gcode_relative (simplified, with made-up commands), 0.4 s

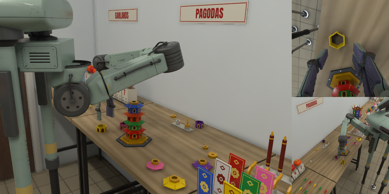R 296 364 84, 0 -1 -100, 70 72 -1, 55. Base. Camera 402 -844 507, 7 96 -27, 100 -7 1

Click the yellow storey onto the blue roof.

G91 G1 X-11.9 Y-0.2 Z-9.9
